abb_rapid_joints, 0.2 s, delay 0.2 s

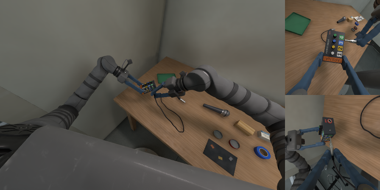R joints 63 38 -68 126 -128 76 -117, 426 28 979, 12 64 -76, 0 -77 -64, 11. L joints 27 36 -20 106 -122 104 -64, 490 129 935, 1 -79 -62, -93 -23 28, 59. Camera 91 18 1417, 57 14 -81, 24 -97 0
T_ROB_R: MoveAbsJ [63.2,38.3,-68.3,125.8,-127.9,76.4,-117.4], vmax, fine, tool0;
T_ROB_R: g_MoveTo 11.2;
T_ROB_L: MoveAbsJ [27.3,36.4,-19.8,105.8,-122.3,103.7,-63.9], vmax, fine, tool0;
T_ROB_L: g_MoveTo 59.0;

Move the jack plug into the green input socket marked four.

T_ROB_R: MoveAbsJ [60.2,38.8,-66.6,124.0,-126.2,72.3,-118.2], vmax, fine, tool0;
T_ROB_R: g_MoveTo 0.0;
T_ROB_L: MoveAbsJ [27.4,36.4,-19.7,105.5,-121.7,103.9,-64.8], vmax, fine, tool0;
T_ROB_L: g_MoveTo 49.1;
